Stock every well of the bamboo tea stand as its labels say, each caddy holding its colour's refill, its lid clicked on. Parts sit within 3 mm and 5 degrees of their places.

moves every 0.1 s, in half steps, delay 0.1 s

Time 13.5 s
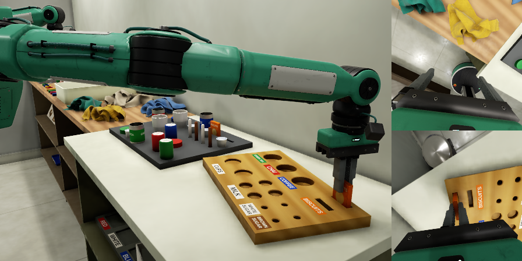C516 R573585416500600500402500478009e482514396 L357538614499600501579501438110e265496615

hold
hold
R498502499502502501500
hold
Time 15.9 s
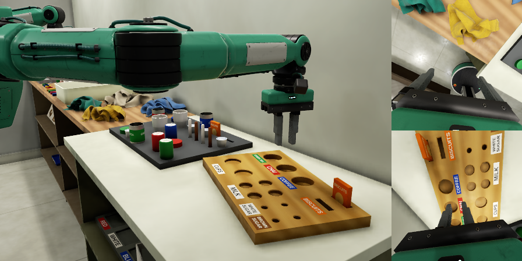C516 R549570452500600500402500479024e479511390 L357538614499600501579501438110e266496615

R437496591
R437496591e521500534
R437498591e521500538
R437498591e523502545
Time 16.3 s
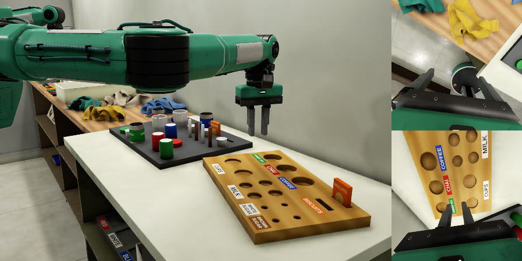C516 R536570472500600500402500479024e482512395 L357538614499600501579501438110e266495615

R437498591e524502550
R437496591e524502556
R437498591e524506562
R440502590
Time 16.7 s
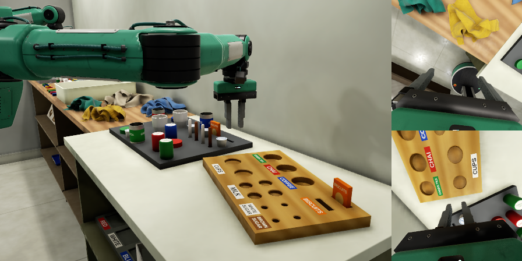C516 R523570492500600500402500479024e487512405 L357538614499600501579501438110e266496615

R441504586
R445506579
R459508556
R477510533
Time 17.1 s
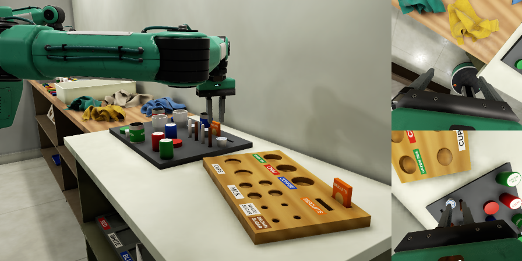C516 R511571510500600500402500479024e491514419 L357538614499600501579501438110e265496615

R489506513
R495502503
hold
hold
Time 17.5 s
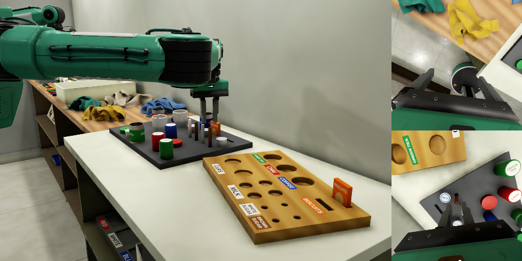C516 R507572515500600500402500479024e492515423 L357538614499600501579501438110e265496615

hold
hold
hold
R501500498
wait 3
R498506499
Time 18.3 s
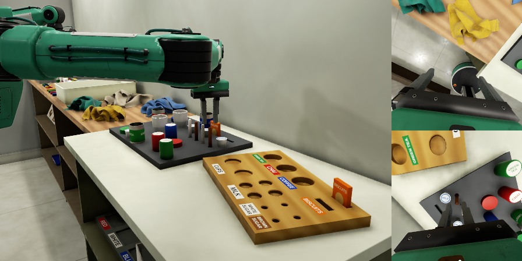C516 R508573515500600500402500479024e492515422 L357538614499600500579501438110e265496615

R497518501
R497530501
R498536499
R499534497
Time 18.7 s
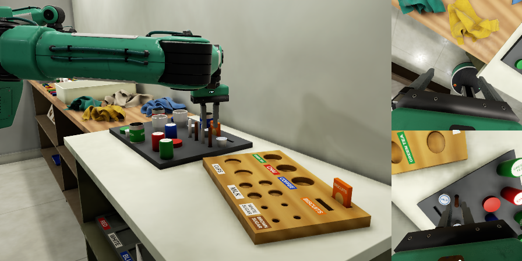C516 R508578515500600500402500479024e492516423 L357538614499600500579501438110e265496615

R499526497
R500514500501500498500
hold
hold
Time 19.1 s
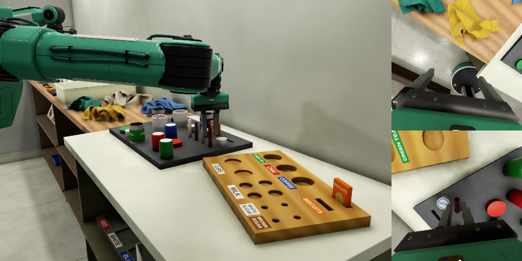C516 R508583515500600500402500479024e492518423 L357538614499600501579501438110e265496615

R496498499500500500484
hold
hold
hold
hold
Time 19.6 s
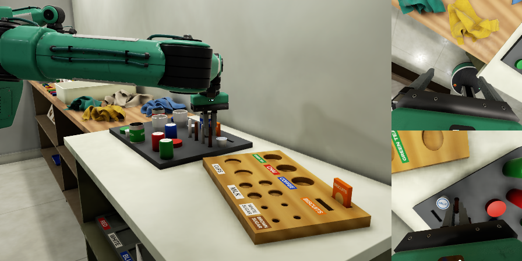C516 R508583515500600500402500479010e492518423 L357538614499600500579501438110e265496615

hold
R499482497
R499466497
R499446496
R502434486
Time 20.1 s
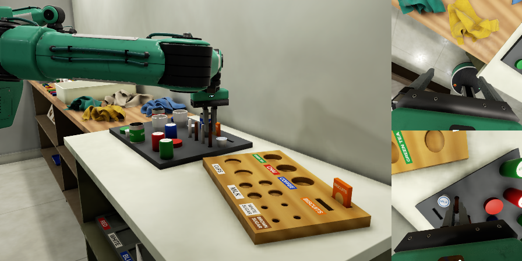C516 R508578515500600500402500479010e492517423 L357538614499600500579501438110e265496615

R514440456
R524456424
R530472400
R531484395 L499498497
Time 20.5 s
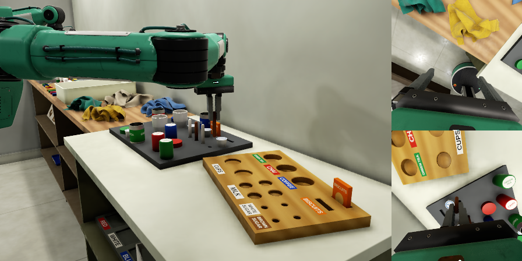C516 R512567504500600501402501479010e490514415 L357538614499600500579501438110e265496615

R532492393
R534496393
R534498393
R534498393
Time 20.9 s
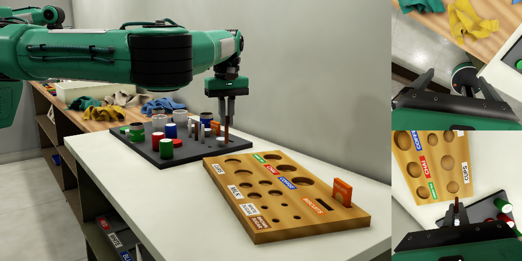C516 R519566481500600501402500479010e483512397 L357538614499600500579501438110e265496615

R532498393
R532498393
R534498393
R534498393
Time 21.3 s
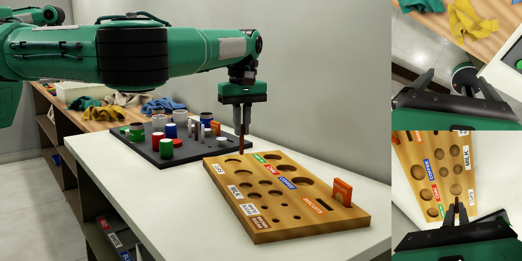C516 R527566458500600501402500479010e474510383 L357538614499600501579501438110e265496615

R532498393e465498459 Le504500501
R532496393e467502464
R534498393e470500469
R532500393e476496476
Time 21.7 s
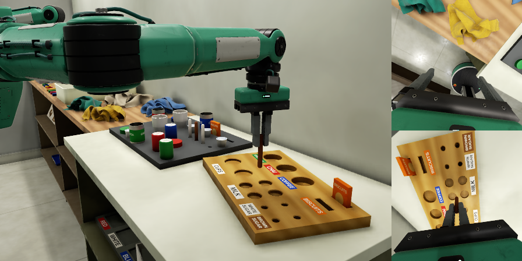C516 R534566435500600501402500479010e466509373 L357538614499600501579501438110e266496615

R532502393e478498478
R531506395
R532514399
R528524410
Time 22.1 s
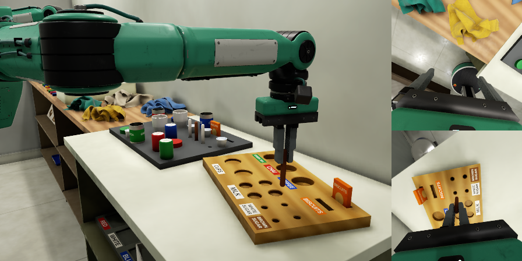C516 R542568413500600501402500479010e460508368 L357538614499600501579501438110e266496615

R517528440
R508524469
R501512490
hold
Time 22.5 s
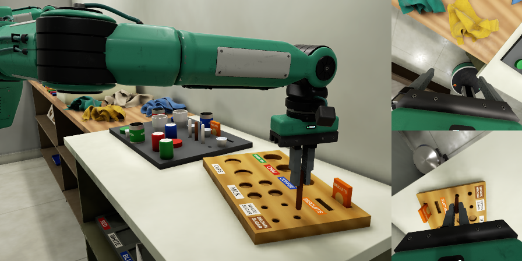C516 R545573401500600500402500479010e459507367 L357538614499600501579501438110e266496615

R497498501
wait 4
R497496501
hold
R496496501
hold
hold
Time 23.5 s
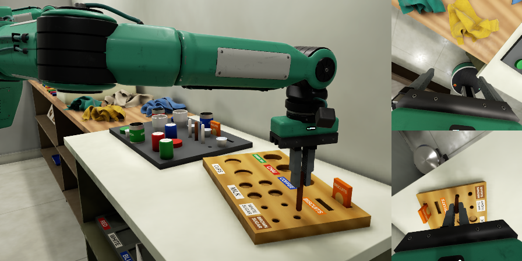C516 R545574402500600500402500479010e459507367 L357538614499600501579501438110e266496615

R496508501
R496518501
R496522501
R498520499
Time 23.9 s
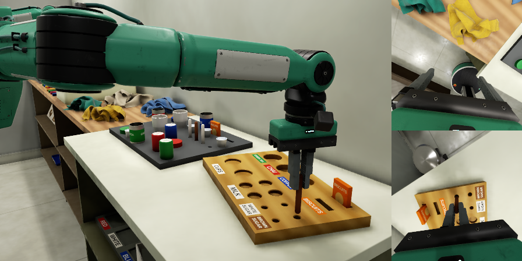C516 R545576402500600500402500479010e459507367 L357538614499600501579501438110e266496615

R498516499
R498514499
R496514499
R496514499
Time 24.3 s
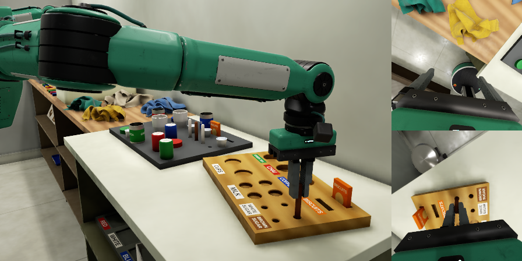C516 R545580402500600500402500479010e460507368 L357538614499600501579501438110e266496615

R498508499
R498502499
hold
hold
R498498499500500500509
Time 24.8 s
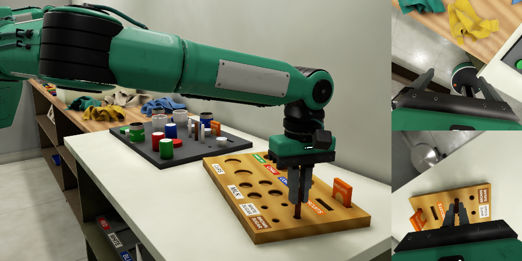C516 R545582402500600500402500479010e460507368 L357538614499600501579501438110e266496615

hold
hold
hold
R496490501
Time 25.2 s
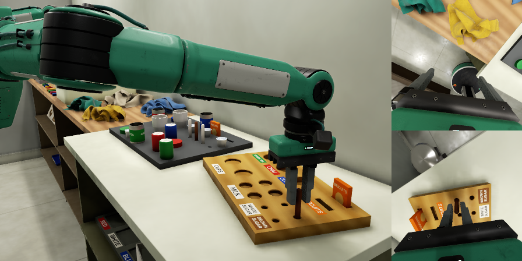C516 R545583402500600500402500479019e460507368 L357538614499600501579501438110e266496615

R496476501
R496456507e497504497
R492438518e497504497
R482434543e500502500
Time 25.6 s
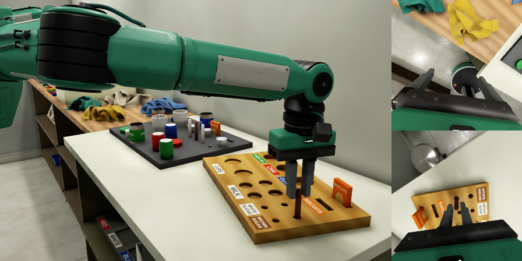C516 R545578402500600500402500479019e459507367 L357538614499600501579501438110e266496615

R471446571e505502504
R465462592e512506510
R464476600
R464488602500500500506
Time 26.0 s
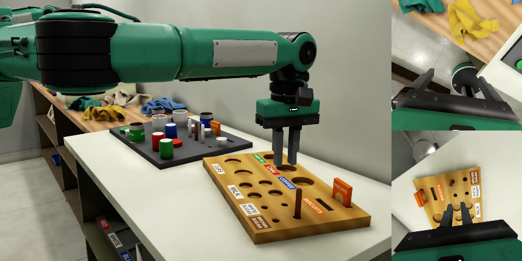C516 R540567416501600500402501479019e460508367 L357538614499600501579501438110e266496615

R462492601
R462496601
R462498601
R462498601
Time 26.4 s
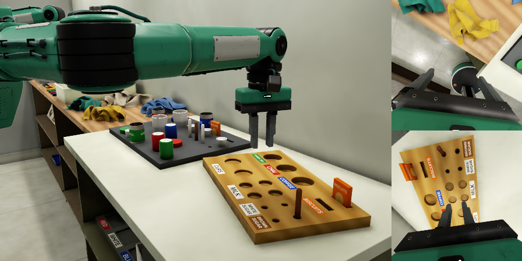C516 R532566438501600500402501479025e465508372 L357538614499600501579501438110e266496615

R462496601
R462496601
R462498601
R462498601
